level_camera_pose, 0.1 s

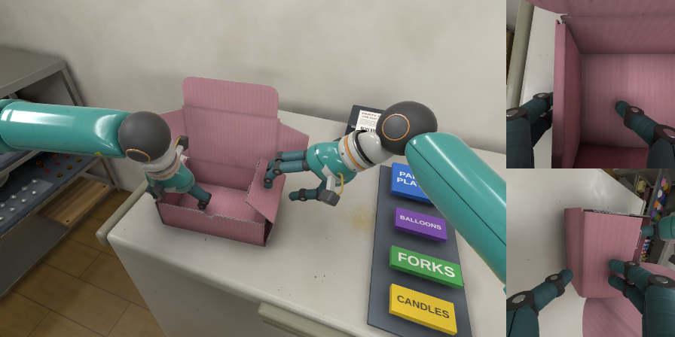R 59 393 378, -62 74 26, -75 -65 8, 45, tips 0 -32 146, 12 31 147, -12 31 146. L -149 466 411, 3 95 32, 96 7 -28, 65, tips 0 41 145, 12 -41 147, -12 -41 146. Base. Camera 1269, 0 68 74, 100 0 0
R515598344438574526425435508045t500500500i500500500m500500500 L463617353503595532596507472065t500500500i500500500m500500500 B500500500

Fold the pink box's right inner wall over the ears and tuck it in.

R510600347442577528421439507047i500501501m500501500 L462619353500595532595510472073t500508501
